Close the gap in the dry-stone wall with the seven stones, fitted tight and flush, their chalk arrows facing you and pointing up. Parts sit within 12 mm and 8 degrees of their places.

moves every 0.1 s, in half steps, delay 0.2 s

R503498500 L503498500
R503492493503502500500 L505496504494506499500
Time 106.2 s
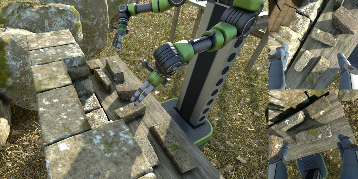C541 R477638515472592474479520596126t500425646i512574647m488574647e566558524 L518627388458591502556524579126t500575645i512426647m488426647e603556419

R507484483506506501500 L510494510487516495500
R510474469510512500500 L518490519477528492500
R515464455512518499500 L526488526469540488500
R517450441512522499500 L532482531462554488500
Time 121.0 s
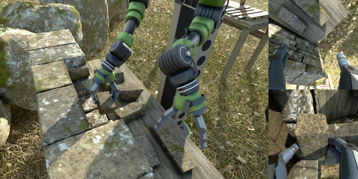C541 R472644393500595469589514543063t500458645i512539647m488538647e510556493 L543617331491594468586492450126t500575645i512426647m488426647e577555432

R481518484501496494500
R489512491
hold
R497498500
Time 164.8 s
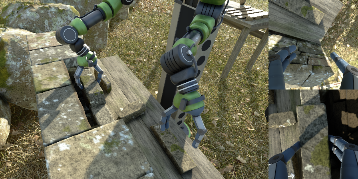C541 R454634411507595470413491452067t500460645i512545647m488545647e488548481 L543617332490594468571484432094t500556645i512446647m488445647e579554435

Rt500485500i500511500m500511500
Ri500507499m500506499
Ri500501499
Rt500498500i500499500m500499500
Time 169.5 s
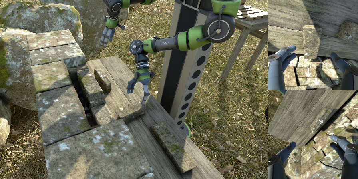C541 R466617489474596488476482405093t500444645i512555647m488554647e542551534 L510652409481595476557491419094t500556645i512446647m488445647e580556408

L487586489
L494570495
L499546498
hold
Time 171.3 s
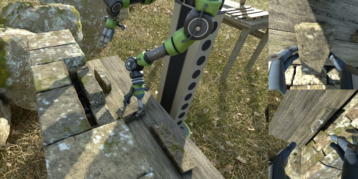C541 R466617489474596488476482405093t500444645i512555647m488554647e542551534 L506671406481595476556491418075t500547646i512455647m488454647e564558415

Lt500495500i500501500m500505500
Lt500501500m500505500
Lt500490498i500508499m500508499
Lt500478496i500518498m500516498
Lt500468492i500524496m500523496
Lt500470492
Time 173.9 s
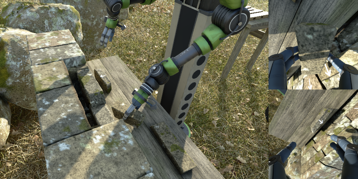C541 R466617489474596489476482405093t500444645i512555647m488554647e542551534 L503660390460592499453478415063t500540645i512459647m488460647e594553422

L483422476510568510500
L484396477509566506500
L488374479509556496500
L489356478507542485500
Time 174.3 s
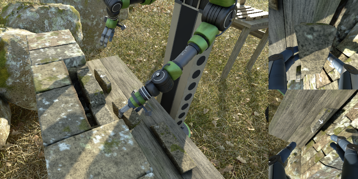C541 R466617489474596489476482405093t500444645i512555647m488554647e542551534 L499655387462591518423480440063t500540645i512459647m488460647e586554430

L484348477503524480500
L471346474499508481500
L451364469495496486500
L430392461493488490500
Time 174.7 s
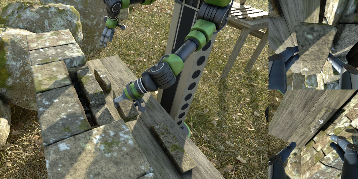C541 R466617489474596489476482405093t500444645i512555647m488554647e542551534 L497636383472591530409485461063t500540645i512459647m488460647e583554432

L420436457494484495500
L421480455494484495500
L429512460493486497500
L443532465495490496500
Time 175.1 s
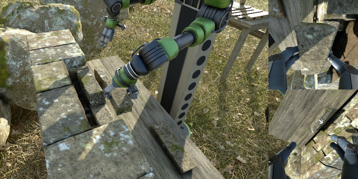C541 R466617489474596489476482405093t500444645i512555647m488554647e542551534 L489620378478594527409491459063t500540645i512459647m488460647e581556427

L456534473
L469532480496496498500
L479522488
hold
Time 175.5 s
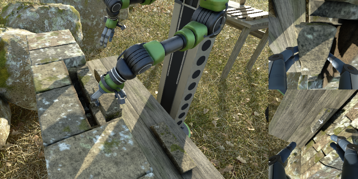C541 R466617489474596489476482405093t500444645i512555647m488554647e542551534 L479624372479595523412492453063t500540645i512459647m488460647e574557419

hold
hold
hold
hold
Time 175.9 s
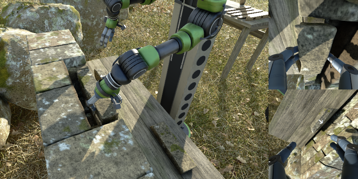C541 R466617489474596489476482405093t500444645i512555647m488554647e542551534 L476628370479595522412492453063t500540645i512459647m488460647e571558417

hold
L503496500
L502500499
L500504500
L499506498
L499506498
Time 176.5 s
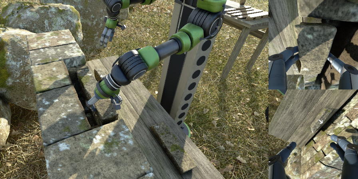C541 R466617489474596489476482405093t500444645i512555647m488554647e542551534 L476629370479595522412492453063t500540645i512459647m488460647e571558417

L500506497
L502506499
L503504498
L504506499
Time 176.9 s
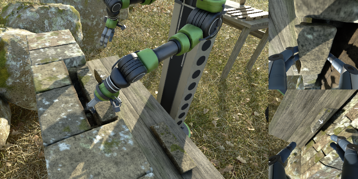C541 R466617489474596489476482405093t500444645i512555647m488554647e542551534 L476631370479595522412492453063t500540645i512459647m488460647e570558416

L504506499
hold
L503498500
hold
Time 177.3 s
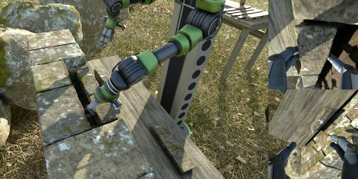C541 R466617489474596489476482405093t500444645i512555647m488554647e542551534 L476633369479595522412491453063t500540645i512459647m488460647e569558416

hold
hold
hold
L504502502t500483497i500514498m500514498
L504498502t500498500i500501500m500501500
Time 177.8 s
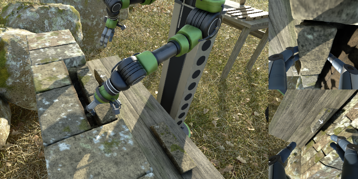C541 R466617489474596489476482405093t500444645i512555647m488554647e542551534 L475633369479595522412492453063t500540645i512459647m488460647e569558415

Lt500501500i500499500m500499500
Lt500502500i500497500m500497500
Lt500502500i500496500m500496500
Lt500506500i500493500m500493500
Lt500514500i500488500m500488500
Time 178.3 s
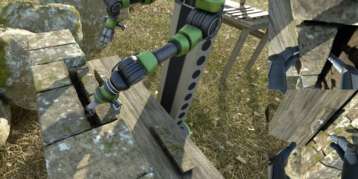C541 R466617489474596489476482405093t500444645i512555647m488554647e542551534 L476633369479595522412492453068t500543645i512458647m488459647e569558415

Li500491500
Lt500507500
L501494502t500502500i500497500m500496500
L503476500498500501500
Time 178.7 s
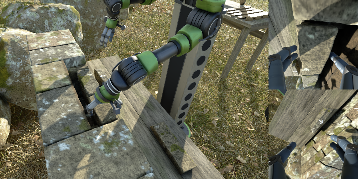C541 R466617489474596489476482405093t500444645i512555647m488554647e542551534 L476633369479595522412491453090t500555645i512447647m488448647e569558416

L504452499497500502500
L510426493488502504500
L523408484477506506500
L546400467464510508500
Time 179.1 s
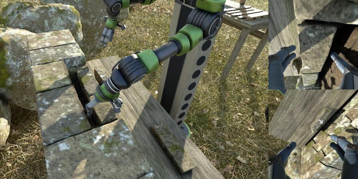C541 R466617489474596489476482405093t500444645i512555647m488554647e542551534 L476631369478595521412491453095t500557645i512445647m488445647e570558416

L568402447453514506500
L592420429450516502500
L609440415452518498500
L621462408461518493500
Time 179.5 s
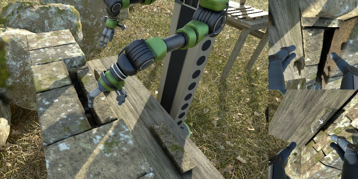C541 R466617489474596489476482405093t500444645i512555647m488554647e542551534 L481617365476597508411481458095t500557645i512445647m488445647e577557422

L629480408469516490500
L633498415477516489500
L637512424483514490500
L642532441489510491500
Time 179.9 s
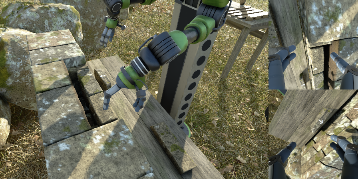C541 R466617489474596488476482405093t500444645i512555647m488554647e542551534 L498609351477597488407475472095t500557645i512445647m488445647e580555431

L645550455490506493500
L642570475491500494500
L637588493493494493500
L627604513491486491500
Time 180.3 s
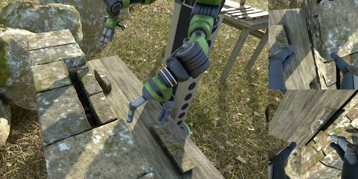C541 R466617489474596488476482405093t500444645i512555647m488554647e542551534 L519613341481596482405477479095t500557645i512445647m488445647e574555435

L617612527492480489500
L602614540492478486500
L587608546493476483500
L571596548492476481500
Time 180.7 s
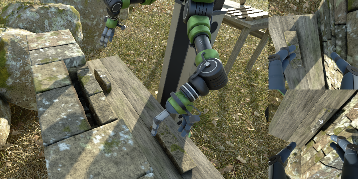C541 R466617489474596488476482405093t500444645i512555647m488554647e542551534 L539627340485596477405479476095t500557645i512445647m488445647e568554440

L558582547493476480500
L546566543494480482500
L536552536494484485500
L523534525
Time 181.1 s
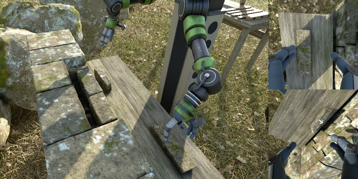C541 R466617489474596488476482405093t500444645i512555647m488554647e542551534 L551642347496596472408486465095t500557645i512445647m488445647e564552445

L512518513498494494500
hold
hold
hold
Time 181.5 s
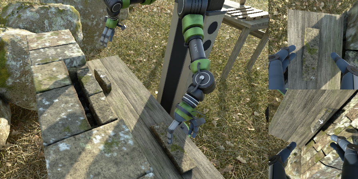C541 R466617489474596488476482405093t500444645i512555647m488554647e542551534 L556649351504595470409491459095t500557645i512445647m488445647e564551448

hold
L493518515
L485540528
L478568538500498500500
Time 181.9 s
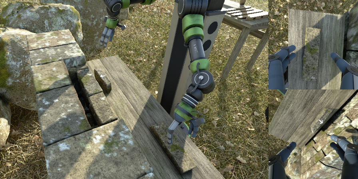C541 R466617489474596488476482405093t500444645i512555647m488554647e542551534 L556649351505595470410491458095t500557645i512445647m488445647e564551448

L476586539
L482596533
L489598525
L494588516
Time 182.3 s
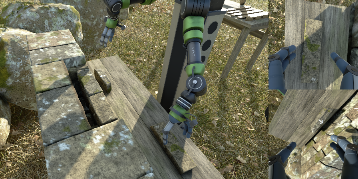C541 R466617489474596488476482405093t500444645i512555647m488554647e542551534 L553659357505595470410491457095t500557645i512445647m488445647e567552447

L497572510
L501546504
L501524502
hold
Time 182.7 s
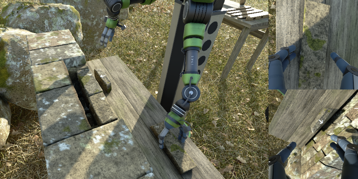C541 R466617489474596488476482405093t500444645i512555647m488554647e542551534 L552671359505595470410491457095t500557645i512445647m488445647e568554439

hold
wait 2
L500500500t500494501i500504500m500504500
Lt500494501
Lt500495500i500504500m500504500
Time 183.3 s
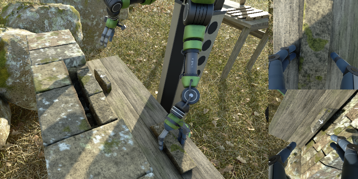C541 R466617489474596488476482405093t500444645i512555647m488554647e542551534 L552674359505595470410491457095t500557645i512445647m488445647e568555437

Lt500497500i500504500m500504500
Lt500496500i500504500m500504500
Lt500496500i500504500m500504500
Lt500496500i500504500m500504500
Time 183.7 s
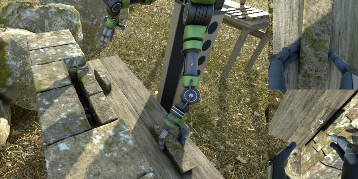C541 R466617489474596488476482405093t500444645i512555647m488554647e542551534 L552674359505595470410491457084t500550646i512450647m488450647e568555437

Lt500496500i500505500m500504500
Lt500496500i500505500m500504500
Lt500496500i500505500m500504500
Lt500496500i500505500m500505500
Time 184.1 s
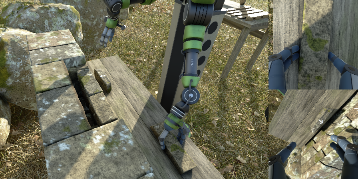C541 R466617489474596488476482405093t500444645i512555647m488554647e542551534 L552674359505595470410491457074t500545646i512455647m488454647e568555437

Lt500501500i500505500m500505500
Li500505500m500505500
Li500500499m500505500
Lt500494499i500504499
Lt500481497i500513498m500512498
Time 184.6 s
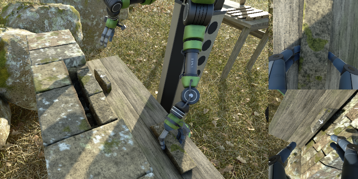C541 R466617489474596488476482405093t500444645i512555647m488554647e542551534 L552674359505595470410491457068t500545646i512460647m488460647e568555437

Lt500471494i500521497m500521496
Lt500469493i500523496m500523495
L499494498498500501500t500468492i500525495m500525494
L497482492498500504500
L490470483495498506500m500525495
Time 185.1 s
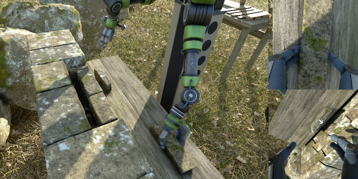C541 R466617489474596489476482405093t500444645i512555647m488554647e542551534 L551674359505595470410492457063t500542645i512462646m488462647e568555436

L483458473493496510500
L472452461490494510500
L461446459490492510500
L450458464493488507500
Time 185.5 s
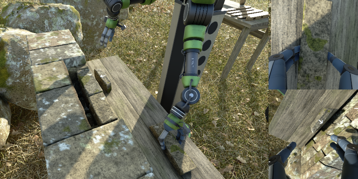C541 R466617489474596489476482405093t500444645i512555647m488554647e542551534 L550672356503595469411488456063t500541645i512461647m488461647e568555437

L442474477498486504500
L438488500501484502500
L437494523502482496500
L439490541501482494500
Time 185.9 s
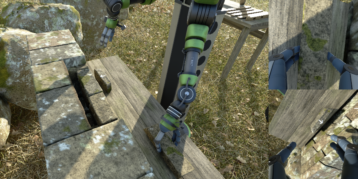C541 R466617489474596489476482405093t500444645i512555647m488554647e542551534 L543667351502594466414484451063t500541645i512461647m488460647e572555436

L441480555498484494500
L445468564495486496500
L447458570494488499500
L446448576494490502500
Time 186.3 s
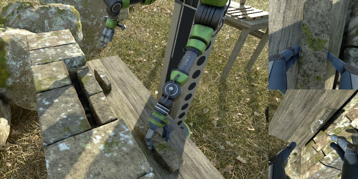C541 R466617489474596489476482405093t500444645i512555647m488554647e542551534 L534667355507594467418487444063t500541645i512461647m488460647e580555432

L441438579495494503500
L439428583
L433416585500500503500
L429404583503502500500
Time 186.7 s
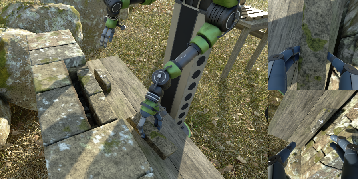C541 R466617489474596489476482405093t500444645i512555647m488554647e542551534 L526661365509593465421485440063t500541645i512461647m488460647e590554427

L427392579504506499500
L423382572508508497500
L420374564509510496500
L418370554509512496500
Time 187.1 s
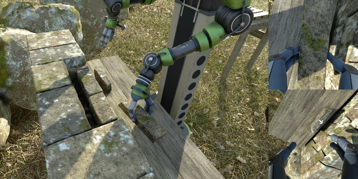C541 R466617489474596489476482405093t500444645i512555647m488554647e542551534 L515649377508593465422484440063t500540645i512461647m488460647e596553418

L413368543509512496500
L407370532508514497500
L402376518506514498500
L399390503503514500500
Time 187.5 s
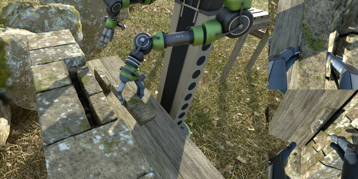C541 R466617489474596489476482405093t500444645i512555647m488554647e542551534 L502630386508595470418489444063t500540645i512461647m488460647e595553414

L400410488500512500500
L405436474500510500500
L416464464497508500500
L429490460
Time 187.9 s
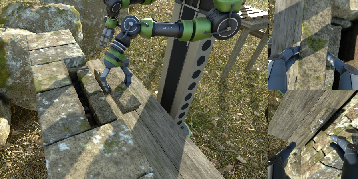C541 R466617489474596489476482405093t500444645i512555647m488554647e542551534 L486615386507595471414491450063t500540645i512461647m488460647e586556414

L443508462
L458518469500502500500
L471522477
L481516487
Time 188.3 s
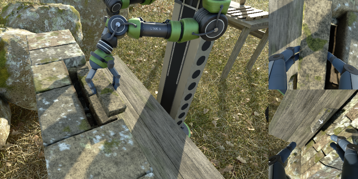C541 R466617489474596489476482405093t500444645i512555647m488554647e542551534 L475615380507595470413491452063t500541645i512461647m488460647e574557414

L491508494
hold
hold
hold
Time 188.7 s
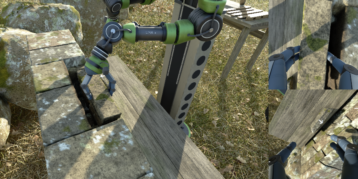C541 R466617489474596489476482405093t500444645i512555647m488554647e542551534 L472619377507595471412492453063t500541645i512461647m488460647e569558414

hold
L502490503
L501494502
L500500503
L500502503
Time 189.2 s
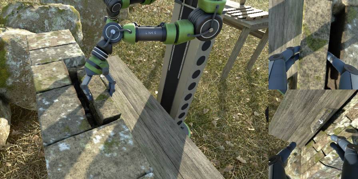C541 R466617489474596489476482405093t500444645i512555647m488554647e542551534 L472619377507595471412492453063t500541645i512461647m488460647e569558414

L500504503
L500502500
L502500496
L505496494
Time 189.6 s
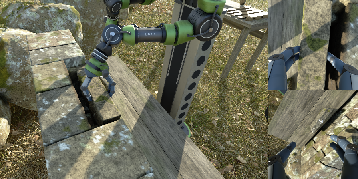C541 R466617489474596489476482405093t500444645i512555647m488554647e542551534 L472621377507595471412492453063t500541645i512461647m488460647e569558414

L509494491
L509494491
L507496495
L506498498
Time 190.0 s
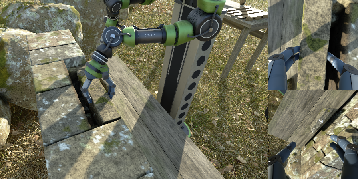C541 R466617489474596489476482405093t500444645i512555647m488554647e542551534 L472623376507595471412492453063t500541645i512461647m488460647e568558414

hold
hold
hold
L506502501t500483497i500514498m500514498
L504498502t500498500i500501500m500501500
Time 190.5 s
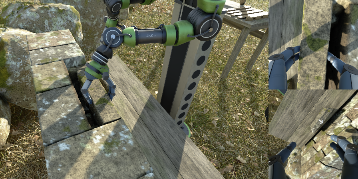C541 R466617489474596489476482405093t500444645i512555647m488554647e542551534 L472623375507595471412492453063t500541645i512461647m488460647e568558414

Lt500501500i500499500m500499500
L506496501t500502500i500497500m500498500
L506498501t500503500i500497500m500497500
Lt500506500i500493500m500493500
